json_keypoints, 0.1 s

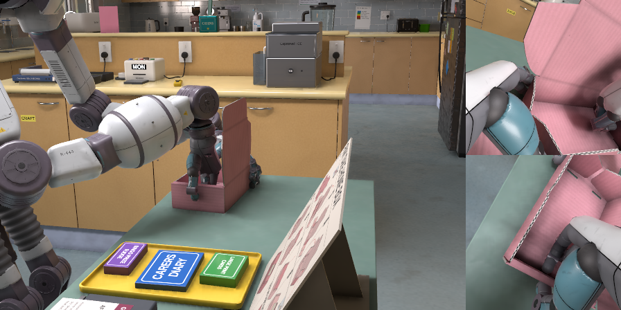R 560 -68 801, -3 -55 -83, 26 80 -54, 5, tips 24 37 133, 28 69 131, 9 55 81. L 596 127 805, -16 -82 -54, -98 20 -1, 119, tips 21 18 148, 31 -140 145, 8 -138 152. Base. Camera 820 -1329 1269, -13 96 -26, 99 13 -2
{"right": {"points": [564.5, -1.7, 900.6, 557.3, -78.1, 807.5, 563.6, -58.2, 794.0], "thumb": [24.2, 37.0, 133.1], "index": [27.9, 69.0, 130.9], "middle": [8.6, 55.4, 80.7]}, "left": {"points": [615.0, 226.0, 870.1, 527.5, 140.7, 804.6, 663.7, 113.3, 805.7], "thumb": [20.9, 17.7, 148.2], "index": [30.6, -140.4, 144.5], "middle": [7.6, -137.7, 151.7]}, "base": [0.0, 0.0, 0.000]}

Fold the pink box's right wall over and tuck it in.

{"right": {"points": [563.1, -3.9, 889.4, 556.1, -79.4, 795.8, 561.2, -63.5, 784.8], "thumb": [25.2, 50.9, 127.1], "index": [29.0, 61.5, 129.7], "middle": [8.6, 55.8, 80.0]}, "left": {"points": [615.2, 227.7, 870.2, 528.5, 141.8, 804.3, 665.0, 115.5, 805.6], "thumb": [19.4, 0.3, 152.0], "index": [30.2, -137.8, 145.6], "middle": [6.6, -125.1, 153.7]}, "base": [-0.1, -0.1, 0.000]}
